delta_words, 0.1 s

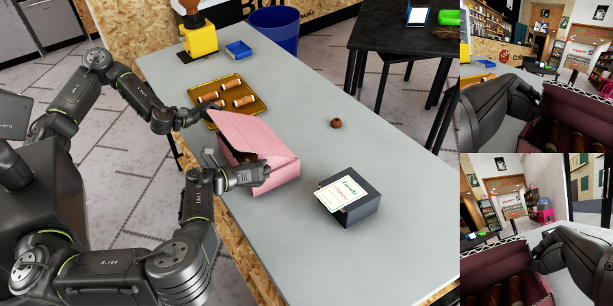R -4 688 640, 36 53 77, 93 -19 -30, 6, tips 14 27 105, 17 48 107, 3 42 105, -11 42 102, -23 41 92. L -106 688 846, 83 52 -18, -32 19 -93, 7, tips 14 -29 105, 18 -54 108, 3 -44 105, -11 -41 102, -24 -42 91. Base. Camera 812, -9 70 71, 99 13 0

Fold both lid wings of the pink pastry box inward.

R left 4 down 17 near 1 tipaway 1 ccw 7 tipright 6 close 5t497512497i500489496m500498499r500500500l501500500 L left 3 down 16 near 3 tipaway 4 cw 7 tipright 4 close 7t498493498i499516496m500502500r500499500 B500500500
